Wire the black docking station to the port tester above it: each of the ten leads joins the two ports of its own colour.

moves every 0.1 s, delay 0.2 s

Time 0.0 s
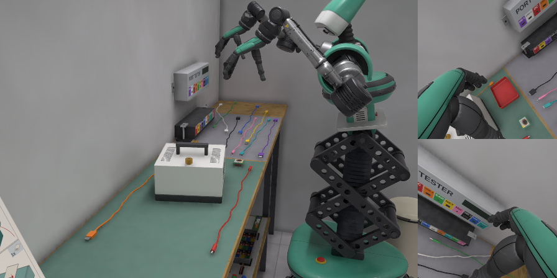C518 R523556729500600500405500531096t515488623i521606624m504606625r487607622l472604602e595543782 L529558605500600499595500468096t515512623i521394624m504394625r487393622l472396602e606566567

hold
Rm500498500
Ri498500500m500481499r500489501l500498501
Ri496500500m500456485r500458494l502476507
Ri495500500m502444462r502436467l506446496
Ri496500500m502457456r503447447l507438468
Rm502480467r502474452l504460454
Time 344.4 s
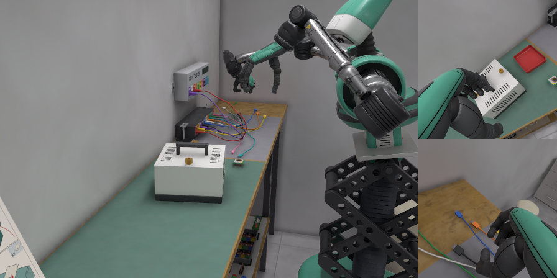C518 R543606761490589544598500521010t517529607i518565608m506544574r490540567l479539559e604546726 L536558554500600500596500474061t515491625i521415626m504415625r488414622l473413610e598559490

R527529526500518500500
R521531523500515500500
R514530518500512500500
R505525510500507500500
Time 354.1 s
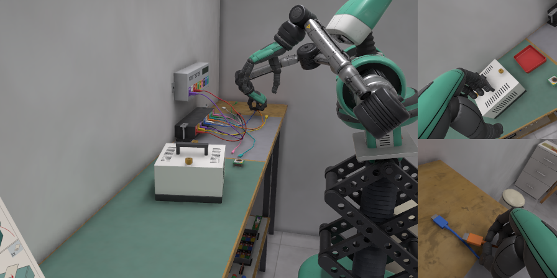C518 R559629772494594534599502511000t518539606i519555608m507545564r490542557l478542552e612554732 L536558554500600500596500474061t515491625i521415626m504415625r488414622l473413610e598559490

R490489487508487504500
R491490488507487504500
R493492491505490503500e509500504
R495494494503493502500e507501503
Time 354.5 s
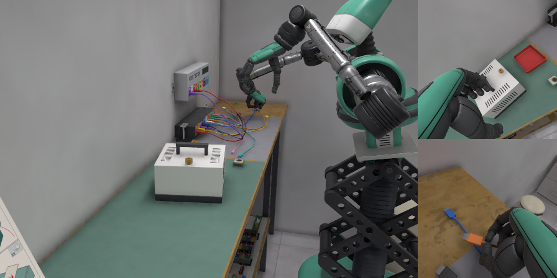C518 R554624767482589543595504531000t518539606i519555608m507545563r490543556l478542551e616550734 L536558554500600500596500474061t515491625i521415626m504415625r488414622l473413610e598559490

R498497497502497501500
hold
hold
hold
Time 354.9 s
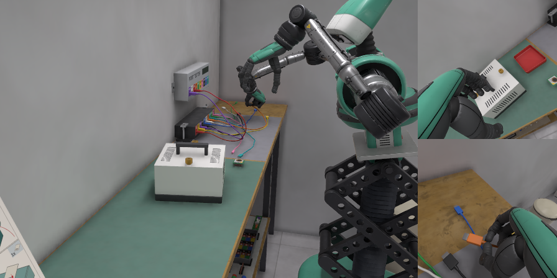C518 R552622765476586545592505539000t518539606i519555608m507545563r490543556l478542551e618551735 L536558554500600500596500474061t515491625i521415626m504415625r488414622l473413610e598559490

R497498498501497501500
R495495494502494502500
R491491490504489503500
R488487486505485504500
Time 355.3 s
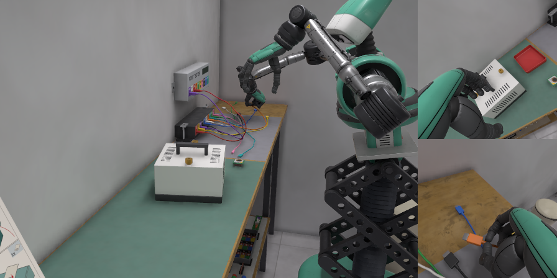C518 R551621764473585545590505543000t518539606i519555608m507545563r490543556l478542551e619550735 L536558554500600500596500474061t515491625i521415626m504415625r488414622l473413610e598559490

R486486484506483505500
R485485483506483505500
R484485482505483505500e511501504
R484484480504483506500e510504504
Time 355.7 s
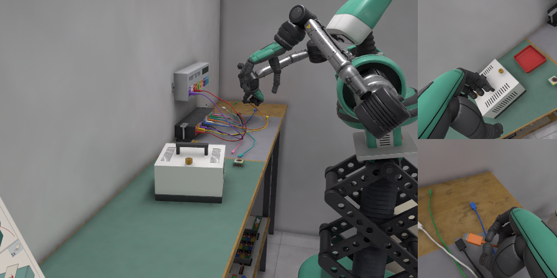C518 R545615758458579544578507563000t518539606i519555608m507545563r490543556l478542551e622548736 L536558554500600500596500474061t515491625i521415626m504415625r488414622l473413610e598559490

R484484478503483506500e509500503
R482481475503482505500
R481480470502482504500
R479479466500483503500
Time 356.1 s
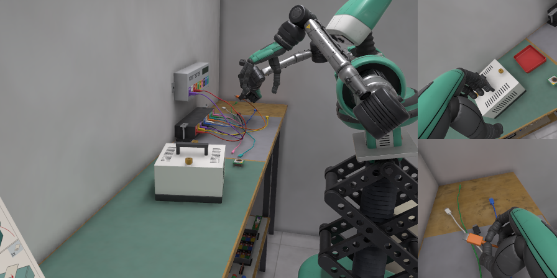C518 R537608748442574535559508580000t518539606i519555608m507545563r490543556l478542551e625548737 L536558554500600500596500474061t515491625i521415626m504415625r488414622l473413610e598559490

R479478462499484502500
R479478459499486500500
R480478457498488498500
R481479457498490497500e479485488
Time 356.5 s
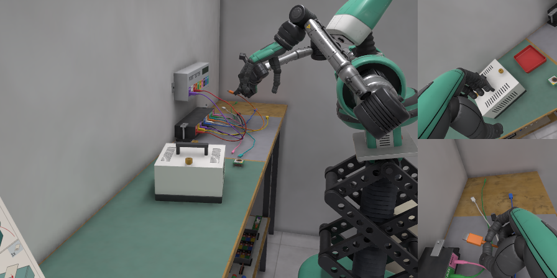C518 R528599732434572520539510592000t518539606i519555608m507545563r490543556l478542551e623545736 L536558554500600499596500474061t515491625i521415626m504415625r488414622l473413610e598559490

R481480458498490496500e478484486
R480480458498491496500e477483484
R479482458497493495500
R478483459497495494500
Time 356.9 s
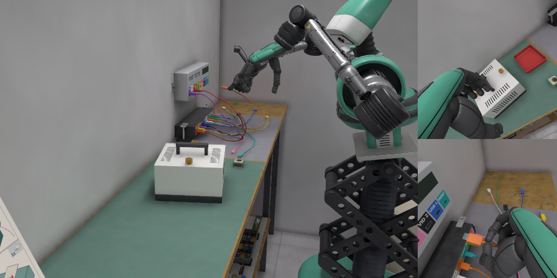C518 R520591714436576509526511596000t518539606i519555608m507545563r490543556l478542551e613539730 L536558554500600499596500474061t515491625i521415626m504415625r488414622l473413610e598559490

R477488460497499492500t501506497i501495497e467487471
R474491463497502492500t501507497i501494497e464487464
R471497471497504491500t501508496i501493496
R472503480497504491500t501509495i501492495
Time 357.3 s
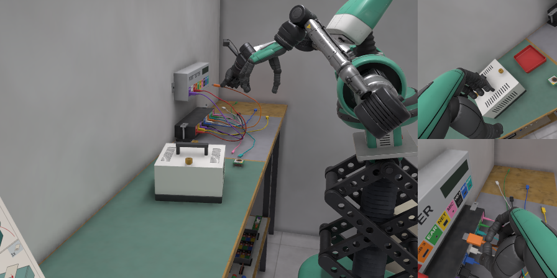C518 R510586697444583504525512596000t518539606i519555608m507545563r490543556l478542551e599533718 L536558554500600499596500474061t515491625i521415626m504415625r488414622l473413610e598559490

R479507490497502492500t501510494i502490494
R486507497498500495500
R493504500
Rt501507496i499493495
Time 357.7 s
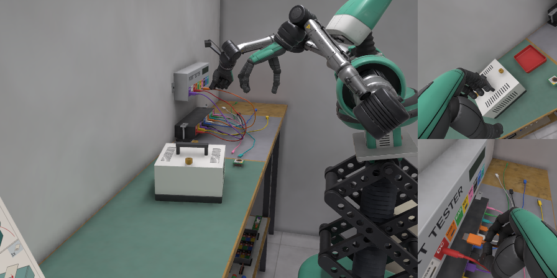C518 R501588692454589502530513595000t517540606i521555608m507545563r490543556l478542551e589535707 L536558554500600500596500474061t515491625i521415626m504415625r488414622l473413610e598559490

Rt501506497i498494497
Rt501507496i499493496
Rt502508496i501492496
Ri502492495
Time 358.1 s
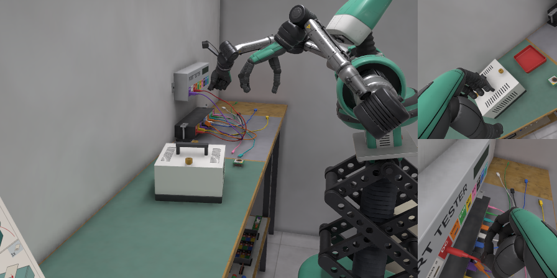C518 R500589692454589502530513595000t517542604i519552607m507545563r490543556l478542551e589535707 L536558554500600500596500474061t515491625i521415626m504415625r488414622l473413610e598559490

Rt503509496
Ri502491495
Rt502505497i501495497m500501498r500501498l500501499
Rt501500500i500499500l500501498
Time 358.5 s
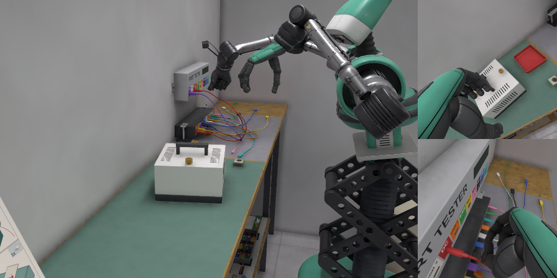C518 R500589692454589502530513595000t517543605i519552607m507545563r490543556l478542551e589535707 L536558554500600500596500474061t515491625i521415626m504415625r488414622l473413610e598559490

Rt501499500i501500500m500500501r500500501l501500500
Rm500499504r500499503l501498503
Rm500499505r500498504l501498504
Rm500499504r500499503
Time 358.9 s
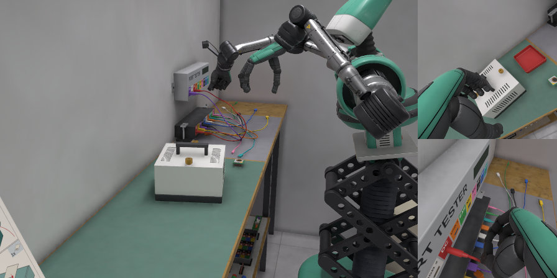C518 R500589692454589502530513595000t517541605i520553608m507545563r490543556l478542551e589535707 L536558554500600500596500474061t515491625i521415626m504415625r488414622l473413610e598559490

Rr500499502l501499502
Rm500500502r500500502
hold
hold
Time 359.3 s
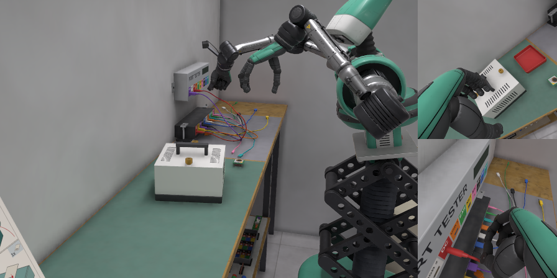C518 R500589692454589502530513595000t517541605i520553608m507544567r490541560l479540554e589535707 L536558554500600500596500474061t515491625i521415626m504415625r488414622l473413610e598559490

Rt501501500
hold
Ri499499499
Rt500502500
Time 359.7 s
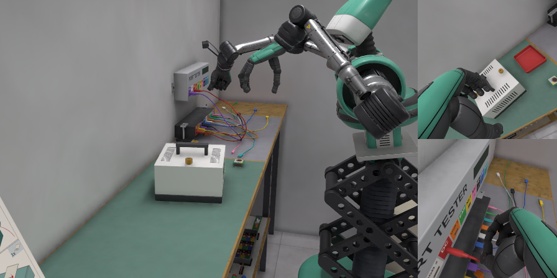C518 R500589692454589502530513595000t517541605i520553608m507544568r490542560l479540554e589535707 L536558554500600500596500474061t515491625i521415626m504415625r488414622l473413610e598559490

Ri499498499
Ri500498499
hold
R504497500t501500499i500499499m500500501r500500501l500500501
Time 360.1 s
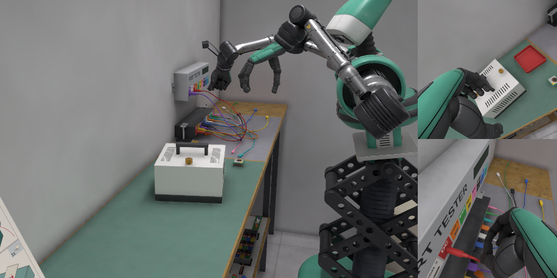C518 R500589692454589502530513595000t517541606i519553608m507544568r490542560l479540554e589535707 L536558554500600500596500474061t515491625i521415626m504415625r488414622l473413610e598559490

R509495499t501496500i500504500m500499503r500499503l500500502
R520492498500499499500t501492501i499508500m500499505r500498504l500500503
R532491495501497498500t500491502i499509500m499500505l500500503
R543492492501492497500t500493501m499500502r500500502
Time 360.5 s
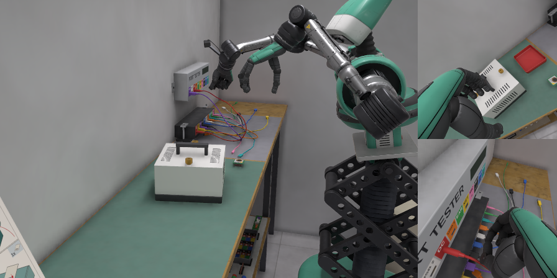C518 R504587691454589502529513595000t518538606i519556607m507543571r490541563l479540556e591534709 L536558554500600500596500474061t515491625i521415626m504415625r488414622l473413610e598559490

R550497489501488496500m500500502r500500502l500500502
R552505487501485495500m500500501
R550513485502484494500
R545523484503483493500l500499501e518503516
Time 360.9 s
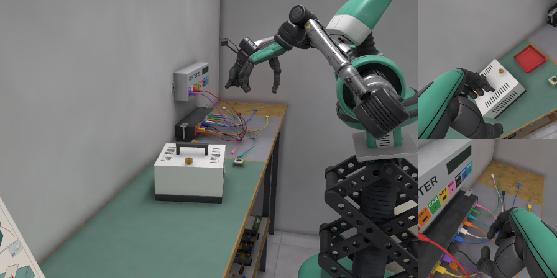C518 R524586687458591497515510598006t518532607i518563608m506543574r490540566l478540559e602532719 L536558554500600500596500474061t515491625i521415626m504415625r488414622l473413610e598559490

R538531484503484494500e511504510
R531538484502485495500
R525542484502486495500
R517543483503486495500
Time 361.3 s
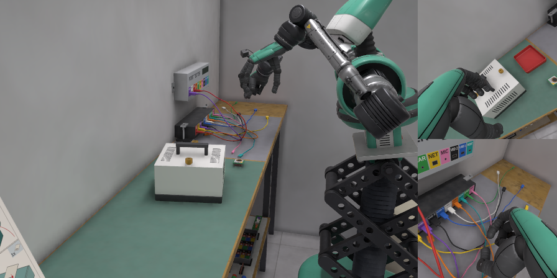C518 R540598680466594492492506600007t518531607i518563608m506543574r490540566l478539560e607534724 L536558554500600500596500474061t515491625i521415626m504415625r488414622l473413610e598559490

R510541482503486496500
R503537482503486497500
R497533482503487497500
R492528482503487497500
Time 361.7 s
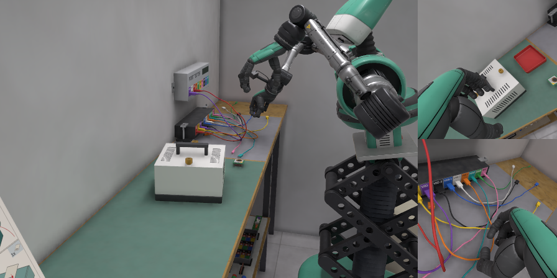C518 R545615672473596490472502596007t518531607i518563608m506543574r490540566l478539560e602539723 L536558554500600500596500474061t515491625i521415626m504415625r488414622l473413610e598559490

R489525483503488497500e481506484
R490520486502490498500
R493514490501493499500
R496507494501496500500
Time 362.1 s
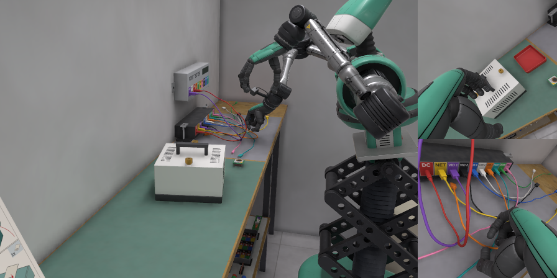C518 R542626665479597490457500590007t518531607i518563608m506543574r490540566l478539560e594543717 L536558554500600499596500474061t515491625i521415626m504415625r488414622l473413610e598559490

R498503498
hold
hold
R500500501
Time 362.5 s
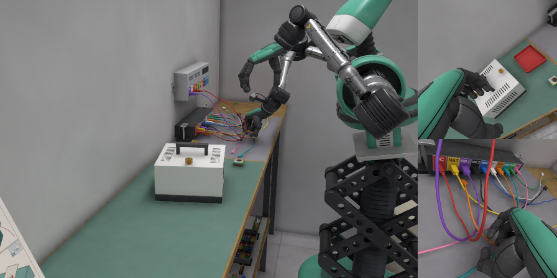C518 R540628664480597490454499589007t518531607i518563608m506543574r490540566l478539560e592543715 L536558554500600500596500474061t515491625i521415626m504415625r488414622l473413610e598559490

R500502505500499500500
R499505510499498499500
R498510513499497499500
R498513513
R499513508500498500500
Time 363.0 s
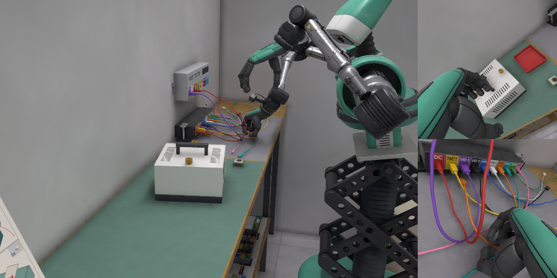C518 R540630667481597489451500587007t518531607i518563608m506543574r490540566l478539560e594544718 L536558554500600500596500474061t515491625i521415626m504415625r488414622l473413610e598559490

R499510503
R500506501
hold
hold
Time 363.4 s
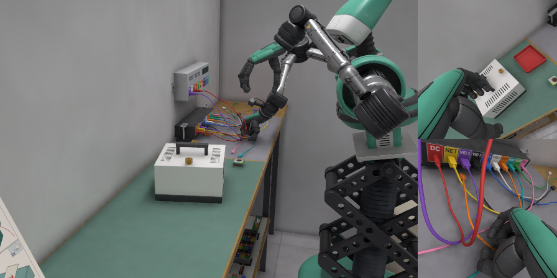C518 R540635669481597488450500586007t518531607i518563608m506543574r490540566l478539560e595547719 L536558554500600500596500474061t515491625i521415626m504415625r488414622l473413610e598559490

hold
Rt500505499i501495500
hold
Ri500495500
Rt500502500i500495500
Ri500495500
